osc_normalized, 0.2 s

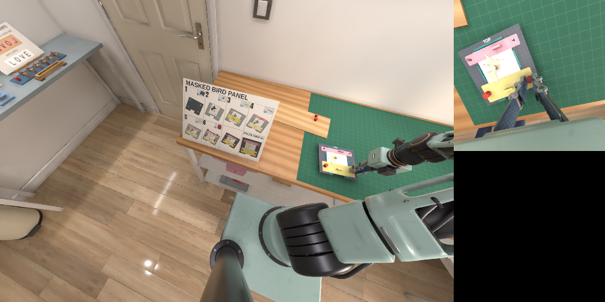R 411 -311 868, 13 0 -99, -1 -100 -1, 14. Base. Head 20 62. Camera -20 157 1515, 44 16 -88, 34 -94 0

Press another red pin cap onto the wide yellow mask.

[0.000, 0.000, -0.024, 0.000, 0.000, 0.000, 1.00, 0.000, 0.000, 0.000, 0.000, 0.000]
